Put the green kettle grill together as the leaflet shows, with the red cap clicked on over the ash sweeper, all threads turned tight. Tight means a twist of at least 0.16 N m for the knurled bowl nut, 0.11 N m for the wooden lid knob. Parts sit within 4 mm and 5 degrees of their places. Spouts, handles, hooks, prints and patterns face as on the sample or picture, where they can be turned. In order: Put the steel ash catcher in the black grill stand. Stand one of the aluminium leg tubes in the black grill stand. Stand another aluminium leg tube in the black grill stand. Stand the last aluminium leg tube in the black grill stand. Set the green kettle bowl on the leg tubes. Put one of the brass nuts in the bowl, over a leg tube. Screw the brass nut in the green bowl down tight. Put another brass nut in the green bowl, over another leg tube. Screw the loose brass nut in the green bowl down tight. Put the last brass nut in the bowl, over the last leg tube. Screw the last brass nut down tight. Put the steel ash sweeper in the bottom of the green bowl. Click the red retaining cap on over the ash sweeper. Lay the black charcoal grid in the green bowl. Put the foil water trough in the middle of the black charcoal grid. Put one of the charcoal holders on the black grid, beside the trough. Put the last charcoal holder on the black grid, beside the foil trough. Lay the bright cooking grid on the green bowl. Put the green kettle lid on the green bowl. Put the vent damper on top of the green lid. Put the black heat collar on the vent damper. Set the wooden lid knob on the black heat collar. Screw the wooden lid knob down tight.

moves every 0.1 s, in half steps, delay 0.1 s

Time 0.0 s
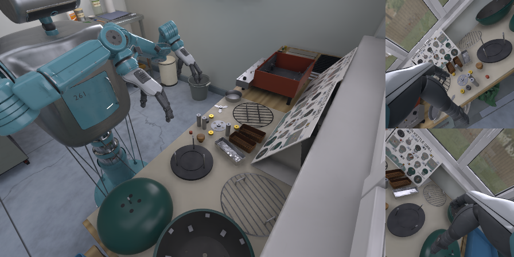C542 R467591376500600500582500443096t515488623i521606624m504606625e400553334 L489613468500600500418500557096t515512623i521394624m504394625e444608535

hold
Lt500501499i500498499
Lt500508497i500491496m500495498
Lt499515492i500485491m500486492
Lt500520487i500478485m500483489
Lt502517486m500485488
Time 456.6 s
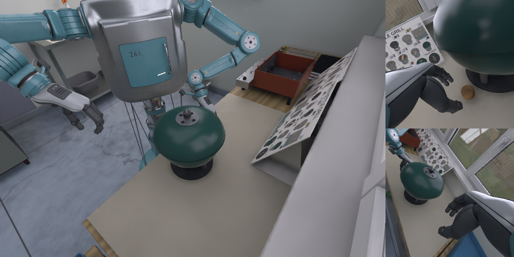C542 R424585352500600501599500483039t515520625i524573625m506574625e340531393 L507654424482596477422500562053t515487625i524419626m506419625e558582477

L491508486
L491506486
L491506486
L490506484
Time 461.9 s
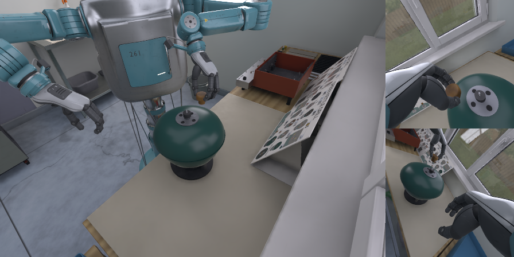C542 R424585352500600501599500483039t515520625i524573625m506574625e341531393 L500588392482596477422500562031t515476624i524431625m507429625e553544450

L455482471
L471488480
L483494489
hold
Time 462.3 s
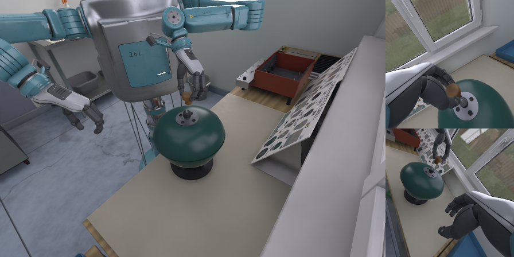C542 R424585352500600501599500483039t515520625i524573625m506574625e340531393 L491584387482596477422500562031t515476624i524431625m507429625e546542443

hold
hold
hold
L500504500
L498510500
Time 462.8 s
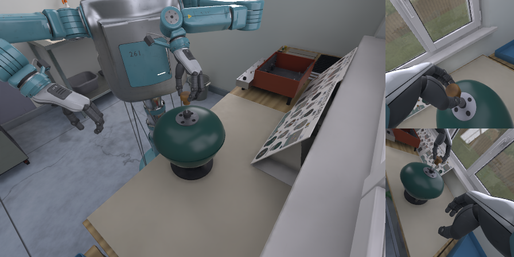C542 R424585352500600501599500483039t515520625i524573625m506574625e340531393 L491584386482596477422500562031t515476624i524431625m507429625e546543443

L498518500
L496524501
L496528501
L498528500t503480495
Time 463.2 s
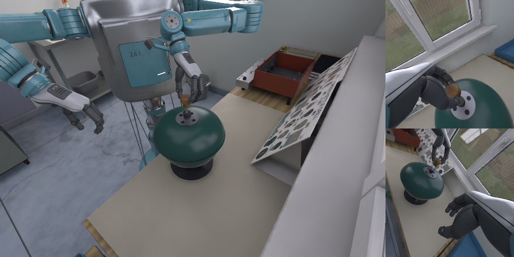C542 R424585352500600501599500483039t515520625i524573625m506574625e340531393 L491588387482596477422500562031t515476624i524431625m507429625e546544443

L500524500
L500518500
L500512500
L500506500
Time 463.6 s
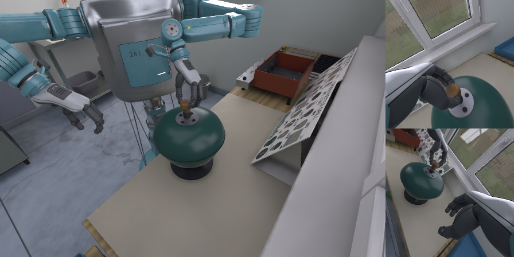C542 R424585352500600501599500483039t515520625i524573625m506574625e340531393 L490593387482596477422500562031t516476624i524431625m507430625e546548443

hold
hold
L500502502500544502500e537492537
L502502502500588502500
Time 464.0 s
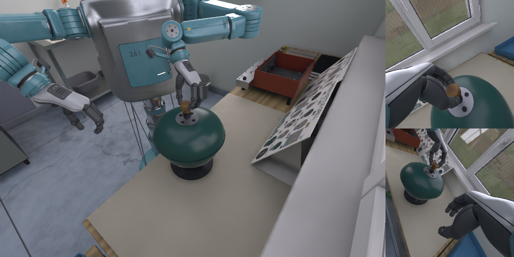C542 R424585352500600501599500483039t515520625i524573625m506574625e340531393 L490593387479596479429500570031t515476624i524431625m507430625e549547445

L504502499500608502500
L502502498500604500500t501484496i498509498m499508497e549494569
L502502498500574500500t500494499i499504499m500503499
L502500498500540500500t499501500i500499500m500499500
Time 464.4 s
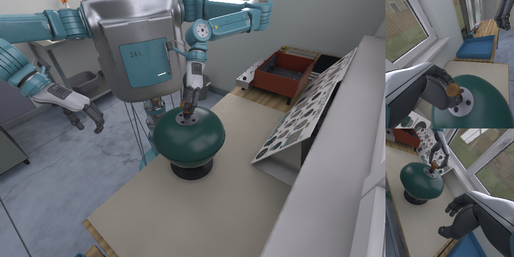C542 R424584352500600501599500483039t515520625i524573625m506574625e340531393 L491593387471596497489500599032t516476624i524430625m506429625e559546459

L500500500500510502500t499501500
L500500500500492500500t500502500i500498500m500498500
L498500500501486494500t500502500i500498500m500498500
L498500500501488487500t500505500i500495500m500495500
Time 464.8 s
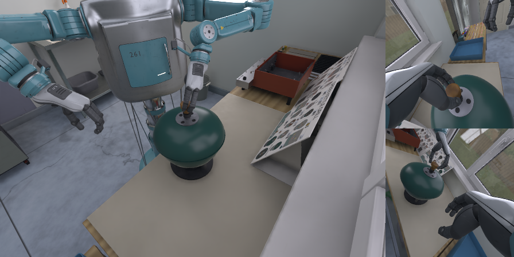C542 R424585352500600501599500483039t515520625i524573625m506574625e340531393 L491593387472596497489500599036t516479625i524428625m506427625e559546458

L498500500503490485500t499506500i500494500m500494500
L498500498502490483500t499504500i500496500m500496500
L496500499502488483500
L496498499502488483500
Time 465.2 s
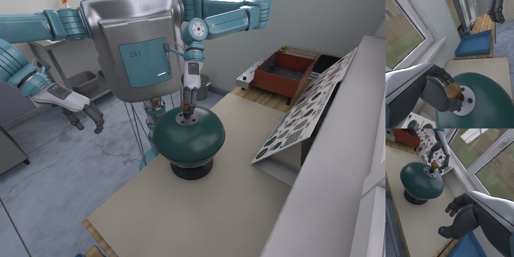C542 R424585352500600501599500483039t515520625i524573625m506574625e340531393 L491593386482598497482500598047t515484625i524422625m506422625e557544455

L496500501505490485500i499500500
L498500500505490485500
L498500500504488483500
L498500498503488485500t500497500i500502500m500502500
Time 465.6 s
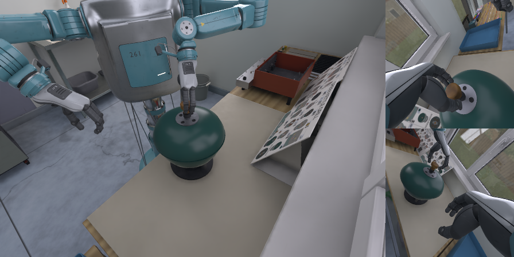C542 R424585352500600501599500483039t515520625i524573625m506574625e340531393 L490593387496600499473500596047t515484625i524422625m506422625e550541447

L498500498502490489500t500494500i500505500m500505500
L500500500501490496500i500505500
L500500500502488500500t500495500i500505500m500505500
L500500500500486500500t500496500i500504500m500505500
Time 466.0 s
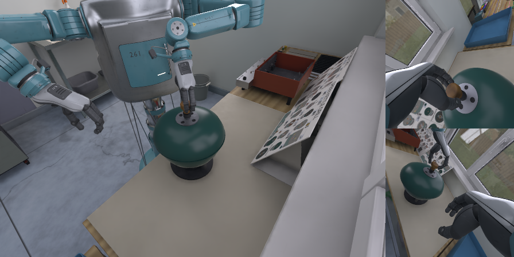C542 R424585352500600501599500483039t515520625i524573625m506574625e340531393 L490594387500600500467500594037t515479625i524427625m506426625e548540444

L500500500500496500500t500496499i500502500m500502500
L500500500500512500500t501488498i499505499m500504499e508494508
L500500502500550500500t502482495i499508498m500506497
L501500504500588500500t502484496m500506498
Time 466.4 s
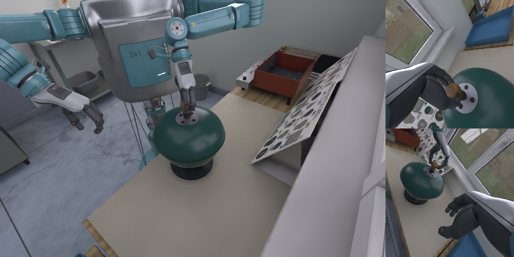C542 R424585352500600501599500483039t515520625i524573625m506574625e340531393 L490593387500600500470500595033t515477624i523429626m506429625e547540444

L503500503500602500500t501484496i499510498m500507498e551504560
L503500503500600500500t501486497e533490546
L502500502502594500500
L502500500502588502500t500487497
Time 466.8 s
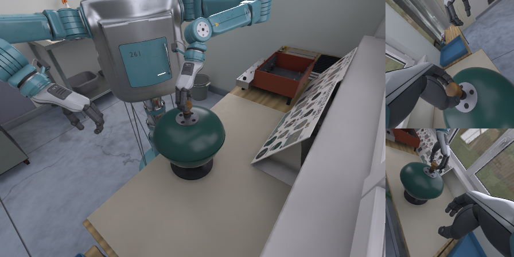C542 R424585352500600501599500483039t515520625i524573625m506574625e340531393 L491594387501600500546499589032t516475624i524428626m506429625e557539456

L504500499500586502500t500489497i499509498
L504500499500590502500t500489498m500506499e490548482
L502500498500596500500t500490498e476560467
L500500498500604500500
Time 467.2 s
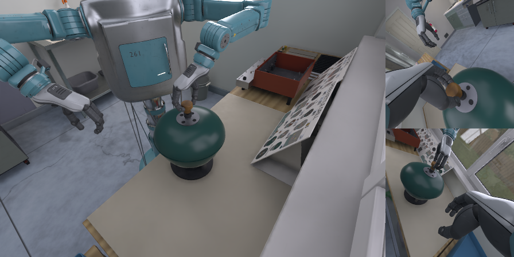C542 R424585352500600501599500483039t515520625i524573625m506574625e340531393 L491594386500600500590500543032t515476624i524428625m507429625e555548452

L502500498500612500500i500507499
L500500498500616500500t500490498m500505499
L498500498500616498500t500491498e411488424
L496500499500598498500t500495499i499504499m500502499
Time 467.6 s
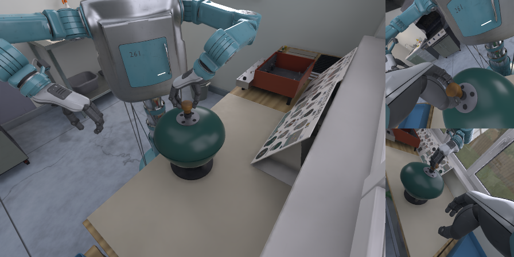C542 R424585352500600501599500483039t515520625i524573625m506574625e340531393 L491594386499600500593501464032t515477624i524429626m507429625e540550438

L496500499500560498500t500499500i499500500m499500500
L498500500500524498500t499500500i500498500m500499500
L502500500500500498500t500501500i500498500m500498500
L504500499500470498500t500501500i500497500m500497500e529496518
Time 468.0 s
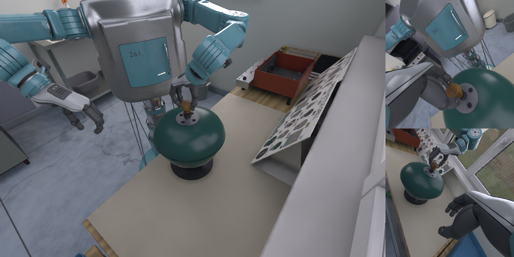C542 R424585352500600501599500483039t515520625i524573625m506574625e340531393 L490593386500600500581500441036t515479625i524427626m506428625e533549433

L506500499500428498500t500502500i500497500m500496500
L506500501500396500500t500506500i500495500m500494500
L505502503498384500500i500497500e590496580
L503500503498388500500t500504500
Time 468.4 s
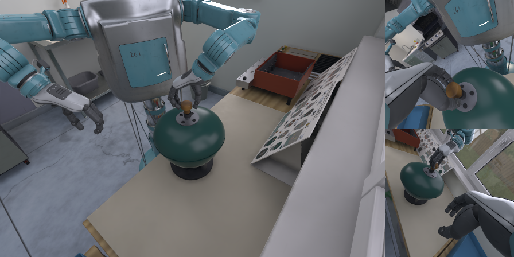C542 R424585352500600501599500483039t515520625i524573625m506574625e340531393 L491594386501600500600499491043t515482625i524423626m506423625e544550441

L499498504498396502500e555468563
L499500504498404502500
L499500504498410502500e524456535
L497500503500416502500
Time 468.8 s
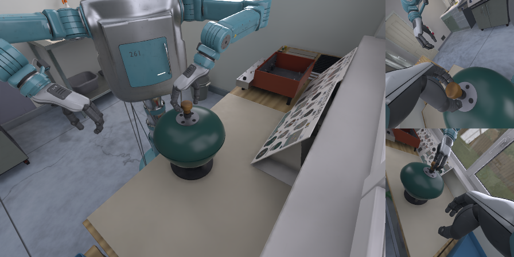C542 R424585352500600501599500483039t515520625i524573625m506574625e340531393 L491594387501600500575499566047t515484625i524422626m506422625e557542455

L497500503500416502500e503494505
L497500503500410500500e496532491
L498500500500402500500t500497500i500502500m500502500
L497498497498392500500t500494500i500505500m500505500
